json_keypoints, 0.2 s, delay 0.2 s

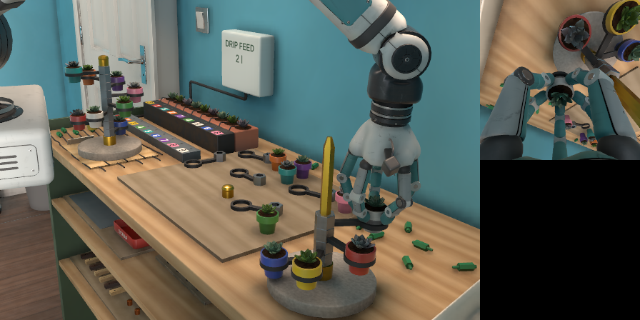R 643 -162 143, 0 10 -99, -10 99 10, 40, tips 0 -28 146, 26 -9 146, 16 22 146, -17 23 146, -26 -9 146. Camera 160 -844 504, 33 89 -33, 94 -35 0
{"arm": {"points": [643.6, -175.0, 262.8, 646.4, -191.9, 140.4, 640.5, -133.0, 146.6], "thumb": [0.0, -27.5, 146.3], "index": [26.1, -8.5, 146.4], "middle": [16.2, 22.4, 146.1], "ring": [-16.6, 22.6, 145.9], "little": [-26.4, -8.6, 146.5]}}

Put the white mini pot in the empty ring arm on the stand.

{"arm": {"points": [643.4, -175.5, 255.7, 645.6, -185.1, 134.1, 641.2, -141.0, 138.7], "thumb": [0.0, -19.1, 142.8], "index": [15.1, -4.7, 141.4], "middle": [8.3, 12.3, 141.1], "ring": [-10.1, 13.6, 141.4], "little": [-15.9, -6.1, 142.0]}}
